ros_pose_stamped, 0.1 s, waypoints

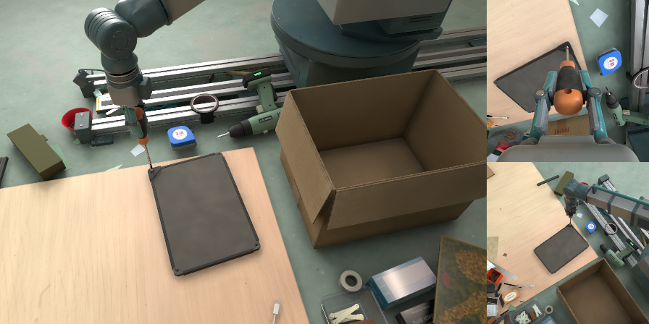R 611 285 191, 0 0 -100, -30 -95 0, 31. Base. Camera 513 907 785, -14 -61 -78, -98 22 1
pose: {position: {x: 0.6106, y: 0.2846, z: 0.1910}, orientation: {x: -0.988, y: 0.152, z: 0.000, w: 0.001}}
gripper: {position: 0.0306}
base: {forward: 0.0000, left: 0.0000, turn_left: 0.000}

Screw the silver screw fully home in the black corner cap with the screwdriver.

pose: {position: {x: 0.6095, y: 0.2859, z: 0.1850}, orientation: {x: -0.868, y: 0.497, z: 0.000, w: 0.001}}
gripper: {position: 0.0249}
